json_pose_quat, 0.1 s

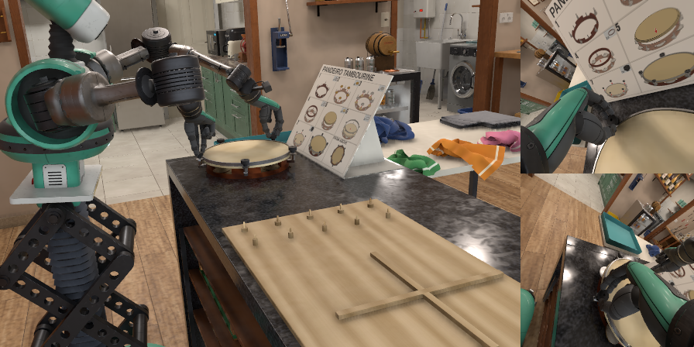R 350 86 72, 2 3 -100, 39 92 3, 16, tips 15 30 124, 24 60 125, 6 62 125, -10 41 60, -22 40 55. L 600 202 73, 3 2 -100, -85 -52 -3, 17, tips 16 -31 124, 24 -64 125, 6 -62 126, -10 -42 57, -22 -42 52. Base. Camera 258 -1365 444, 18 94 -30, 98 -20 -6
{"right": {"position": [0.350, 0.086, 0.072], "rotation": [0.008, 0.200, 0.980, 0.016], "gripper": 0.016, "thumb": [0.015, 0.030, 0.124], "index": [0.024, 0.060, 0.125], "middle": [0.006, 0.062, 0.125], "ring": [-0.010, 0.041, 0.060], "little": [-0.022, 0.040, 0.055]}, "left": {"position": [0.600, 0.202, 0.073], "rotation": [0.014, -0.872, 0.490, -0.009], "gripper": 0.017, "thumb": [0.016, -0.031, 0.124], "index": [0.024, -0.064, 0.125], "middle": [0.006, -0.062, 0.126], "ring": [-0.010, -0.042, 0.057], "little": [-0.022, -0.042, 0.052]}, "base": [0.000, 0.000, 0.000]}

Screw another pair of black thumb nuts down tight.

{"right": {"position": [0.352, 0.085, 0.071], "rotation": [0.011, 0.387, 0.922, 0.014], "gripper": 0.001, "thumb": [0.016, 0.037, 0.122], "index": [0.023, 0.057, 0.124], "middle": [0.006, 0.058, 0.123], "little": [-0.021, 0.040, 0.055]}, "left": {"position": [0.600, 0.200, 0.071], "rotation": [0.013, -0.762, 0.647, -0.012], "gripper": 0.002, "thumb": [0.015, -0.036, 0.123], "index": [0.023, -0.059, 0.124], "middle": [0.006, -0.058, 0.124], "ring": [-0.010, -0.042, 0.059], "little": [-0.021, -0.041, 0.053]}}
